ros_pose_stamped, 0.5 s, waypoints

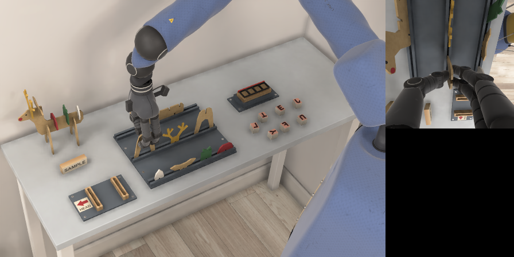R 698 2 78, -8 3 -100, -93 36 9, 0, tips 0 -11 175, 15 9 177, -15 9 177. Camera -151 1002 1416, 40 -59 -70, -79 -61 5
pose: {position: {x: 0.6980, y: 0.0024, z: 0.0777}, orientation: {x: 0.566, y: -0.823, z: -0.036, w: 0.025}}
gripper: {position: 0.0000}
thumb: {thumb_x: 0.0000, thumb_y: -0.0108, thumb_z: 0.1752}
index: {index_x: 0.0152, index_y: 0.0093, index_z: 0.1774}
middle: {middle_x: -0.0152, middle_y: 0.0093, middle_z: 0.1774}

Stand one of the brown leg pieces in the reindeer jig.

pose: {position: {x: 0.6977, y: 0.0069, z: 0.1041}, orientation: {x: 0.555, y: -0.831, z: -0.033, w: 0.024}}
thumb: {thumb_x: 0.0000, thumb_y: 0.0133, thumb_z: 0.1621}
index: {index_x: 0.0152, index_y: -0.0104, index_z: 0.1677}
middle: {middle_x: -0.0152, middle_y: -0.0103, middle_z: 0.1678}
